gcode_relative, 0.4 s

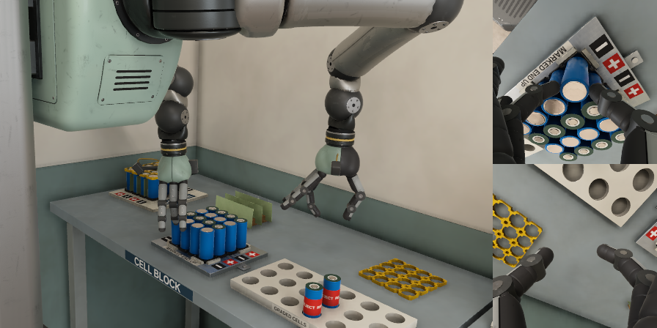R 539 -174 152, -1 0 -100, -56 83 1, 47, tips 0 -33 145, 23 101 131, 0 32 147, -23 100 132. L 388 153 88, 2 -8 -100, 75 66 -3, 30, tips 0 24 145, 23 -79 145, 0 -24 147, -23 -78 145. Base. Camera -371 -715 511, 73 64 -25, 67 -74 5

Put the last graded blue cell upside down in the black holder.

T2 G91 G1 X-0.3 Y0.2 Z36.7 A0.0 B0.0 C0.0 S46.6
T2 M100 (thumb) 0.0 8.7 0.0
T2 M100 (index) 0.0 -13.8 -8.0
T2 M100 (middle) 0.0 -8.9 0.2
T2 M100 (ring) 0.0 -17.2 -9.1
